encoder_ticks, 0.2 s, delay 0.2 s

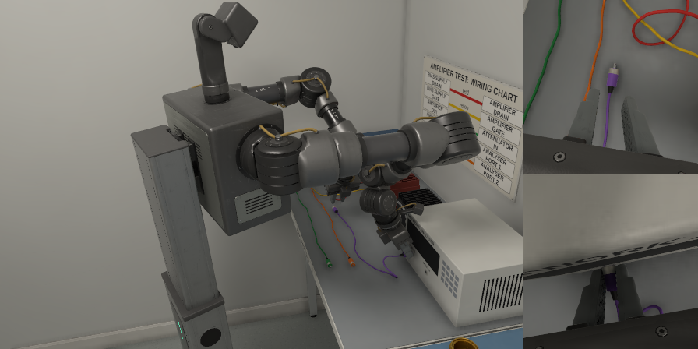R joints 91 20 -132 122 -67 -43 33, 465 -241 58, 41 -15 -90, -35 -93 0, 13. L joints 94 -14 -130 90 -77 2 85, 474 96 76, 13 45 -88, 96 -29 0, 26. Torso joints 837. Base. Camera -294 -930 836, 38 81 -45, 88 -47 -11
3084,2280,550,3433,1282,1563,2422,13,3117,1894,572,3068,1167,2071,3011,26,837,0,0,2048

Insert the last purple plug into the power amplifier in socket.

3082,2282,551,3431,1287,1565,2415,0,3085,1910,546,3042,1186,2046,2991,26,836,0,0,2048
